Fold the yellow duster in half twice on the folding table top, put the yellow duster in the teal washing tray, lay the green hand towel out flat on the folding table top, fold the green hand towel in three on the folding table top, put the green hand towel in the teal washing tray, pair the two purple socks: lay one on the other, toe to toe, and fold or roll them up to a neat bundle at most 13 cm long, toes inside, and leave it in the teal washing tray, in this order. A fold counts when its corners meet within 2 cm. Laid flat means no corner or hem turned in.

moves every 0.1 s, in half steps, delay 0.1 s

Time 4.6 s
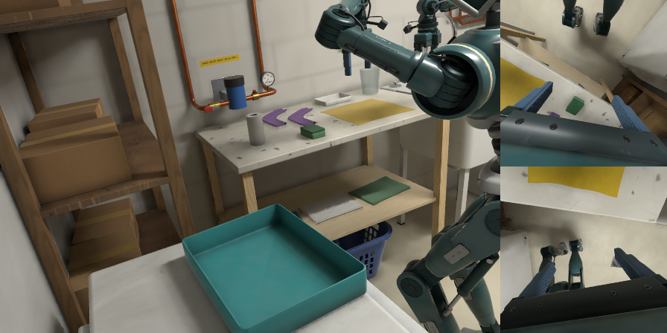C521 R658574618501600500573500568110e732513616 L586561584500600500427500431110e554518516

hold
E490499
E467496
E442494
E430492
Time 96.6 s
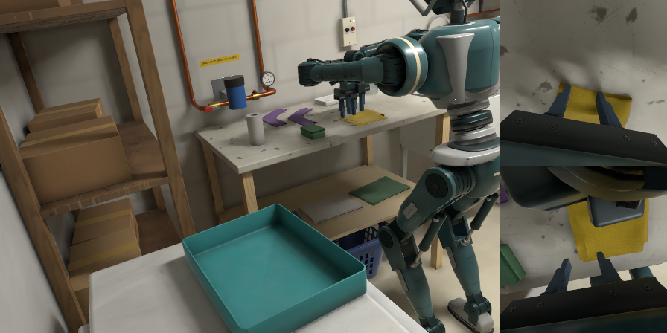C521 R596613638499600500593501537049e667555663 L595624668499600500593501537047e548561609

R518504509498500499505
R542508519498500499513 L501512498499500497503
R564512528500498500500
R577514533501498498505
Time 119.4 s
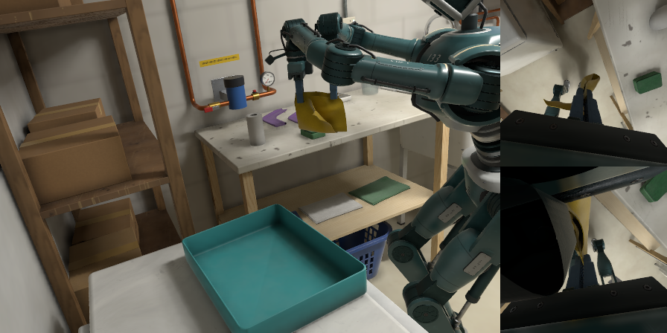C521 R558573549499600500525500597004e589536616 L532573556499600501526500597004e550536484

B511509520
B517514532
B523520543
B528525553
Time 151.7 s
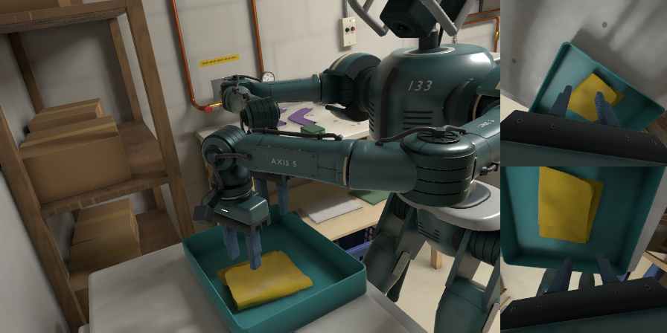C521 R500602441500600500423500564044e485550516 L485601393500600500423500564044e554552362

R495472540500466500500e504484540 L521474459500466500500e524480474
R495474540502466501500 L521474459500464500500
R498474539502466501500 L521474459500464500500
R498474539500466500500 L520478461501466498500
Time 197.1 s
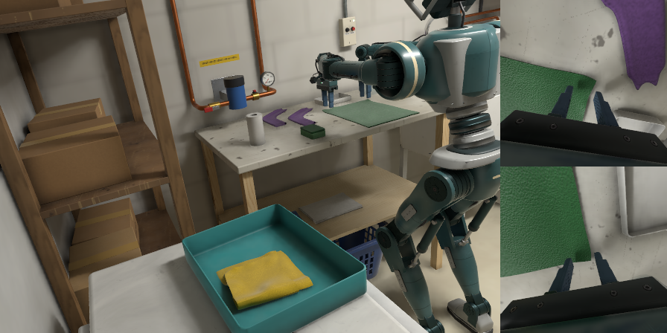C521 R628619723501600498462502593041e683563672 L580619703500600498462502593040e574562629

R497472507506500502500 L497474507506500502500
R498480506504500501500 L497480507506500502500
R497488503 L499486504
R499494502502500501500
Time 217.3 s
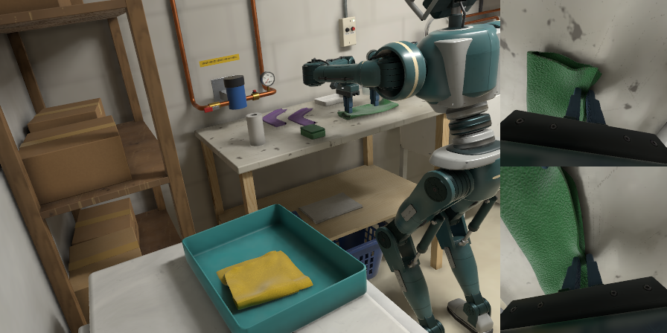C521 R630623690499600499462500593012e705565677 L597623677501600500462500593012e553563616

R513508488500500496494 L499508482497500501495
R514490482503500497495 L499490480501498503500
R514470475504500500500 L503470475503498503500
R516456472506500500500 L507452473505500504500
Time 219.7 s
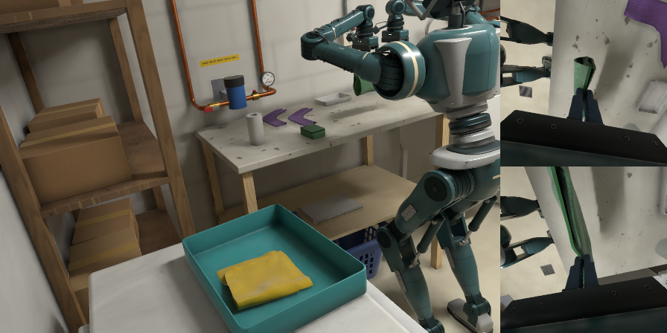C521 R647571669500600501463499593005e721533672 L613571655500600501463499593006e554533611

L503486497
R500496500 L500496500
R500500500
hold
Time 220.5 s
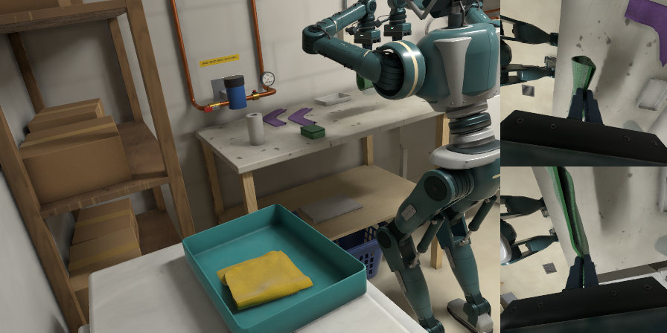C521 R648568668500600501463500593005e721532672 L614568654500600501463500593006e555532611

hold
hold
hold
hold
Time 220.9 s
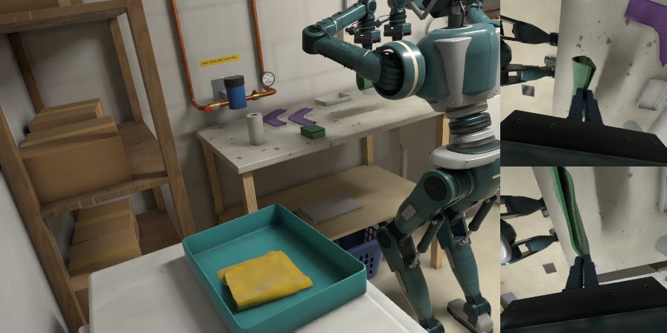C521 R648568668500600501463500593005e721532672 L614568654500600501463499593006e555532611

hold
hold
hold
hold
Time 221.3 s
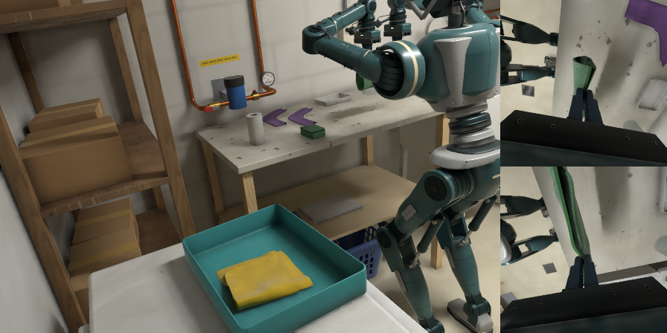C521 R648568668500600501463500593005e721532672 L614568654500600501463500593006e555532611

hold
hold
B499501503
B497504510
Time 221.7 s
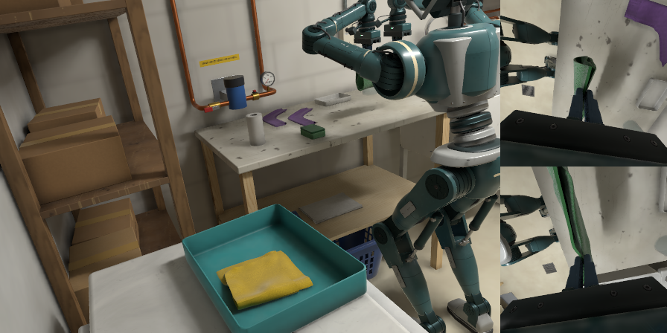C521 R648568668500600501463500593005e720532672 L614568654500600501463500593006e554532610

B496508521
B494511531
B492515541
B490518549
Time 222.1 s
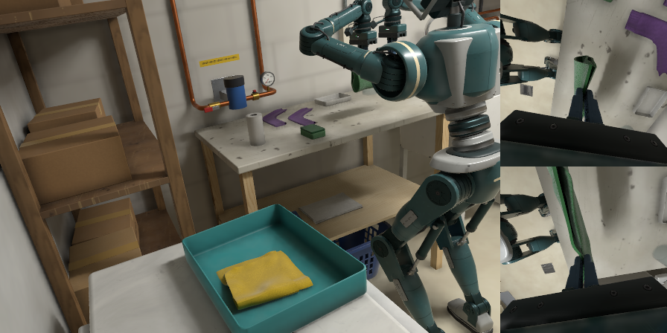C521 R638568663500600500456500590005e707532673 L604568647500600500456500590006e548532596

B488520557
B486523563
B485525569
B485526573
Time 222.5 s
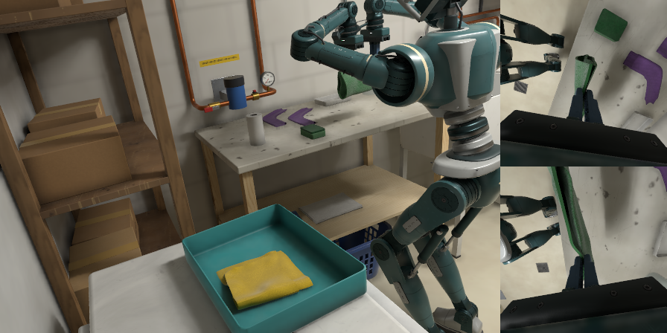C521 R614568648500600500441500581005e679532670 L584568626500600500441500581006e538532564

B484527576
B483527578
B483527578
B484527576
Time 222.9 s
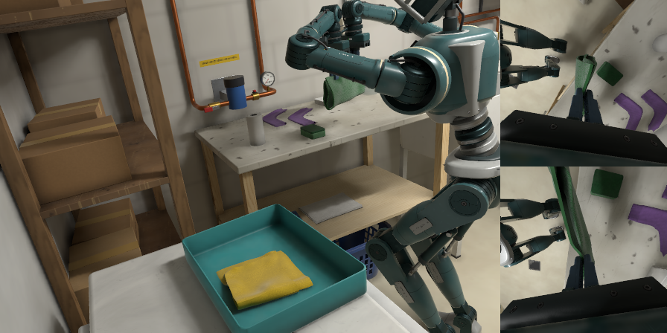C521 R591568626500600500425500567005e654532663 L567568599500600501425500567006e534532533

B485526574
B486525570
B486523564
B488521557
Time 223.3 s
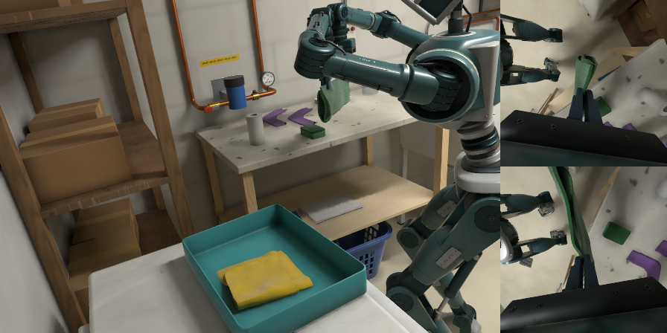C521 R570568594500600501411500545005e619532643 L553568561500600501411500545006e539532485

B490518550
L501500502 B492515541
B493511532
B495508523
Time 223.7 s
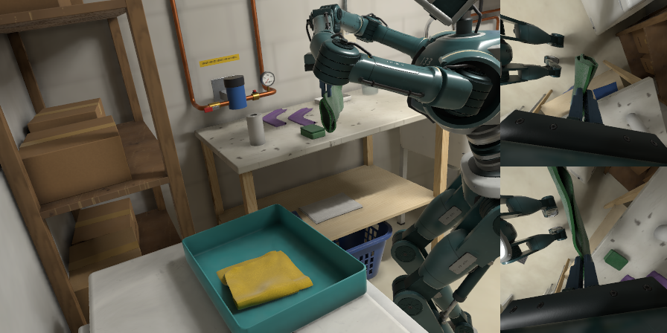C521 R563568575500600501406500533005e607532632 L550568540500600501406500533006e545532467

B498504513
B501502506
B505504509
B511508521
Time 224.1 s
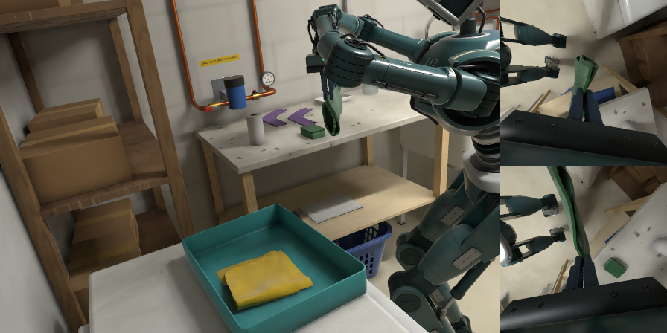C521 R560568568500600501404500528005e600532627 L550568532500600500404500528006e548532458

B517513534
B522518545
B526522554
B530526561
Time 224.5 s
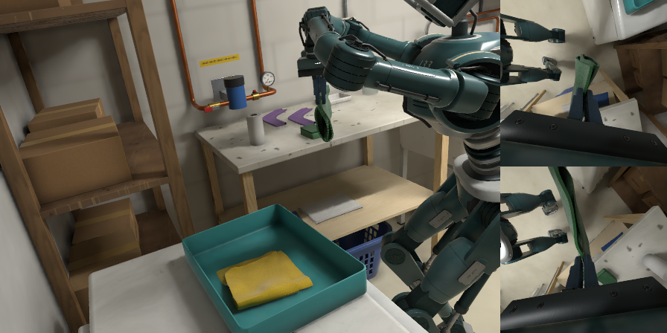C521 R548568556500600500402500519005e584532620 L541568520500600500402500519006e546532447

B533528568
B534530572
B535531574
B535531575
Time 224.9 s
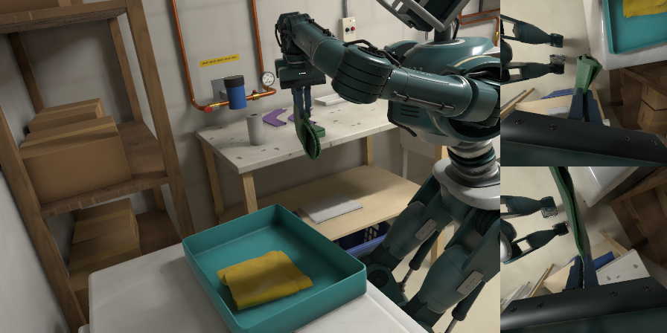C521 R523568522500600500400500496005e538532588 L524568485500600500400500496006e547532411

B535530573
B533528569
B531526564
B527523557
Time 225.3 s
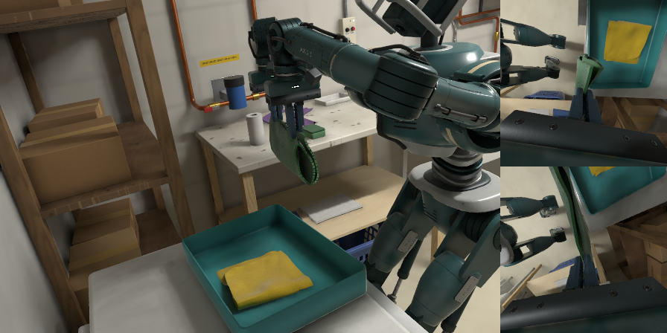C521 R507568484500600501404500474005e508532553 L516568449500600500403500474006e555532383

B523519549
B518515539
B513510527
B508506515
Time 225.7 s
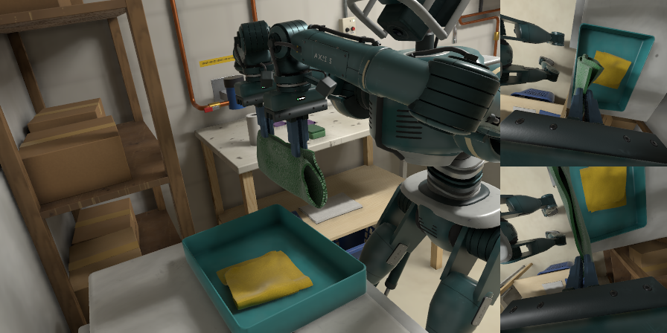C521 R502568462500600501408500461005e496532534 L516568428500600500408500461006e561532370

hold
hold
hold
hold
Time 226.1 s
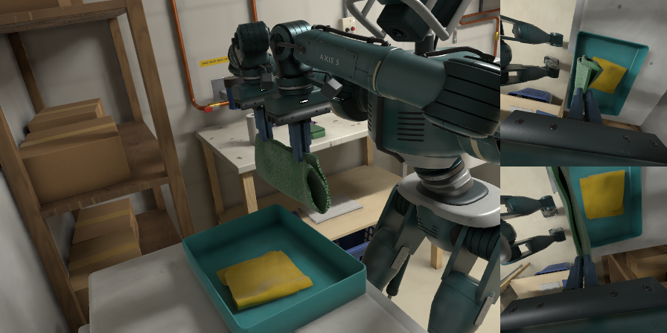C521 R501568457500600500409500459005e493532530 L516568424500600500409500459006e562532367

hold
hold
hold
hold
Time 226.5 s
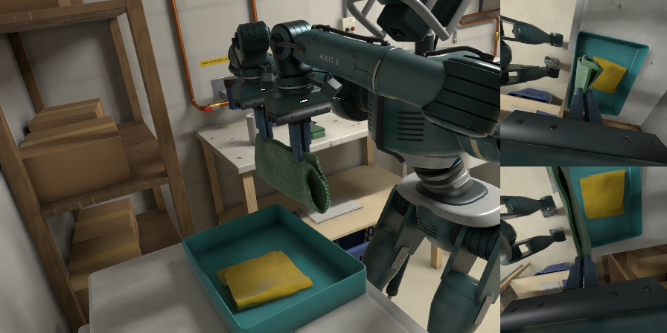C521 R501568457500600500409500459005e493532530 L516568424500600500409500459006e562532367

hold
hold
hold
hold
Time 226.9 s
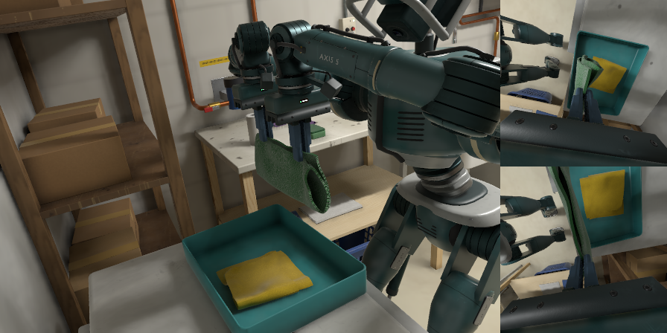C521 R501568457500600500409500459005e493532530 L516568423500600500409500459006e562532367

hold
hold
hold
hold
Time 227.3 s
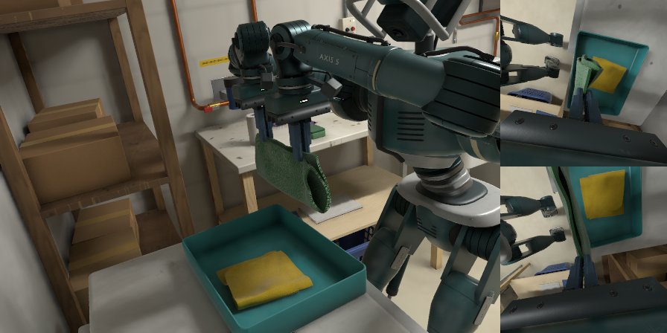C521 R501568457500600500409500459005e493532530 L516568423500600500409500459006e562532367

hold
hold
hold
hold
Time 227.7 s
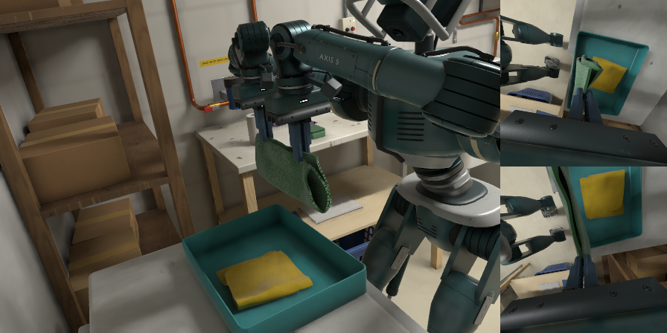C521 R501568457500600500409500459005e493532530 L516568423500600500409500459006e562532367

hold
R502510496 L503510497
R504524491500498500500 L506524492500498500500
R507544484 L509544484
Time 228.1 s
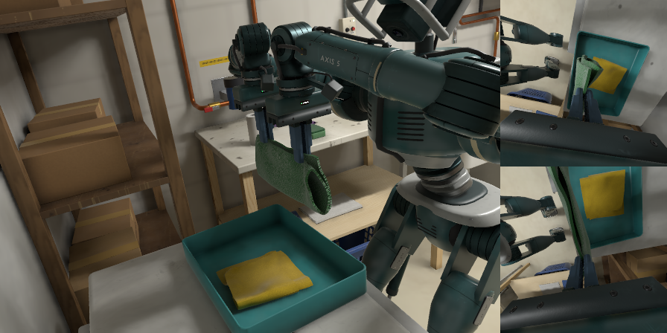C521 R501570457500600500409500459005e493532529 L517570423499600500409499459006e563532366

R510560478500496500500 L514560480500496500500
R512576475 L517576477501496498500
R510584474500496500500 L517584477501496498500
R507586479501496498500e490534482 L514584480502496496500e514538478
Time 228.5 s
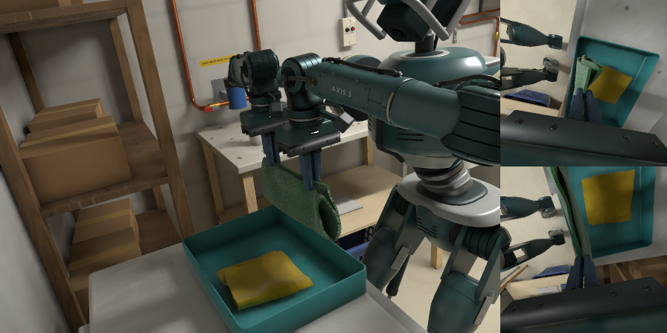C521 R504587451500600501410500456005e490540524 L520587418500600500410500456006e566542359

R506580487500498496500e492534488 L508580486502498495500e509534484
R501574494501498494500e493538492 L503574493502498495500
R495570496503498493500e494538489 L495568496503498493500
R488562492504500491500e496534485 L488560492504500491500
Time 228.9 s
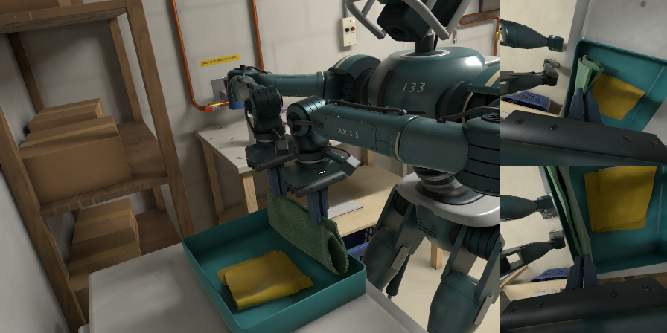C521 R504602449504600502411504455005e489546523 L521602416504600502411504455006e567548357

R478552490505500489500 L481552489504500491500
R471540487505500489500 L472542485505500489500
R465536484505500489500 L464536482506500487500
R462534483506500487500 L463532481505500489500
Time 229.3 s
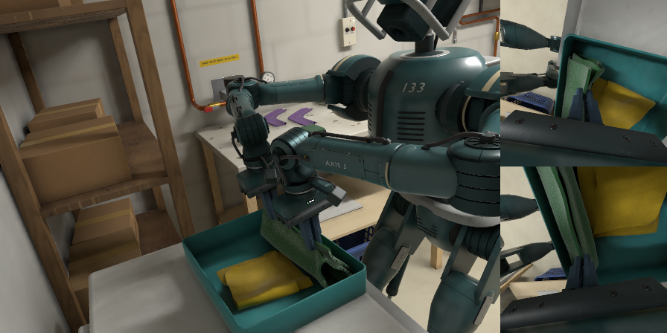C521 R498613446513599506411514456005e488555518 L515614413514599507412515456006e564556359

R462532483508500488500 L463532481505500489500
R465532484506500492500 L466532482505500489500
R469532486503500493500 L470532484504500491500
R475528488502500495500 L475528488502500495500
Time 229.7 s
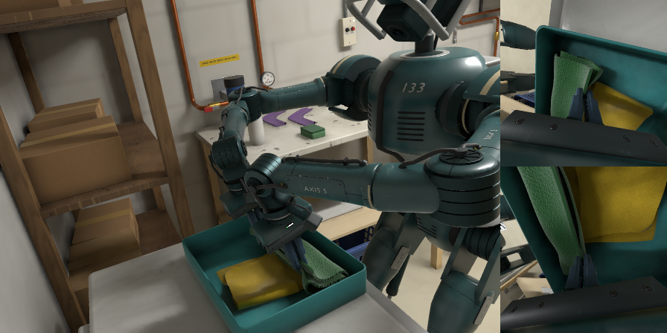C521 R491620442520597510413522457005e489559512 L508620409521597510413523457006e560560362

R480524491502500496500 L481524489502500496500
R487516494501500498500 L488516492
R493510497 L493510497
R496504498 L496504498
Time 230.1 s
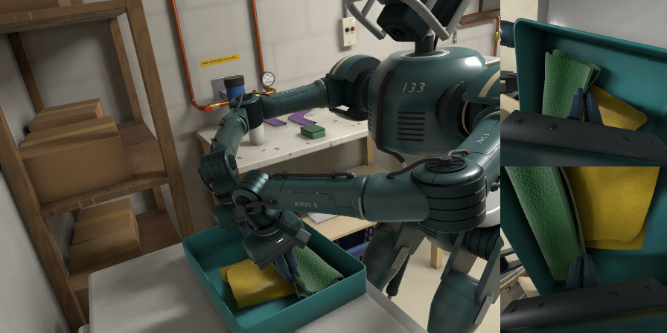C521 R487624440523597511413525457005e489563508 L504624407523597511413526457006e557563365

hold
hold
R500500500501500498510 L500500500500500500510
R500500500501500498528 L500500500500500500527
hold
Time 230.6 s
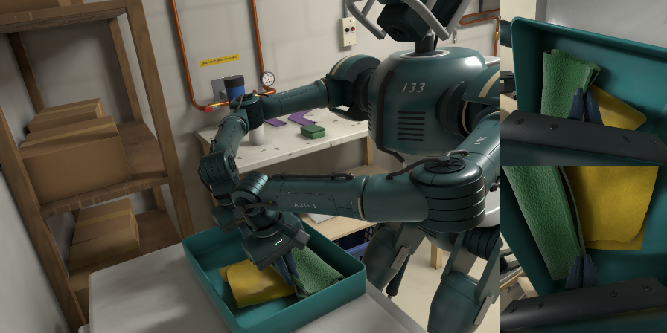C521 R487625440523597511413526457005e490563508 L504625407523597511413525457009e557564365

R502500501502500501539 L500500500501500498526
hold
R498500499 L497500501
R495498498 L495496498499500502500
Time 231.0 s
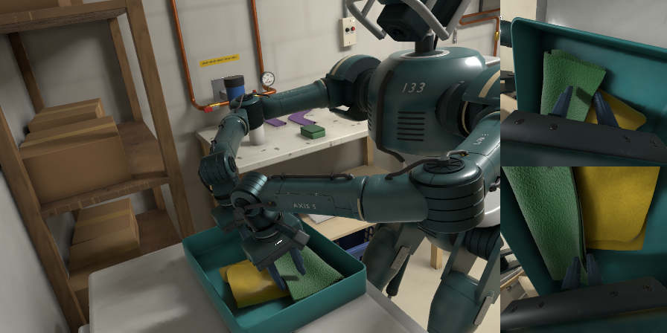C521 R487625440523597512413526457018e490563507 L504625407524596512414526457044e557564365

R491492496498498504500 L491492496498498505500
R485484493494498508500 L486484492496498509500
R480474491492500512503e498476505 L481474489494500513503
R481460489493500516500e498466504 L478460490491500516500
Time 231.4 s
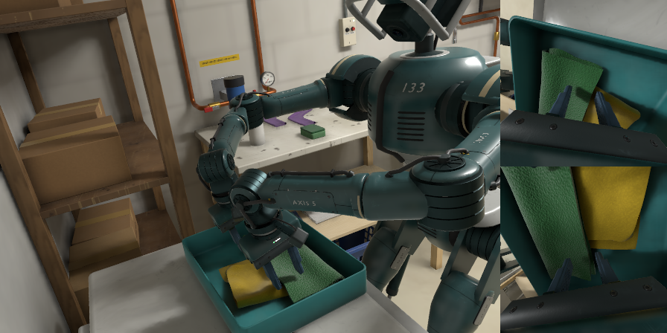C521 R485623439520597510413522456044e490562507 L502623406520597510413522456044e557563365

R483446490492500518503e499464513 L482448492490500517500
R487442494492500518500e499464517 L488442492492500518500e514460489
R493446497493500516500 L493444497493500516503
R496460498492500512500 L496460498494500513500
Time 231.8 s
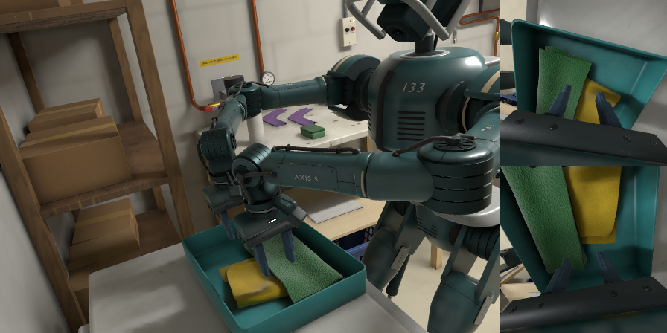C521 R481611437505600503411506455049e489552511 L498611404505600503411506455050e559553363

R498474499495500506500 L498474499497500507500
R498488499498502504500 L500488500498500504500
R500496500
hold
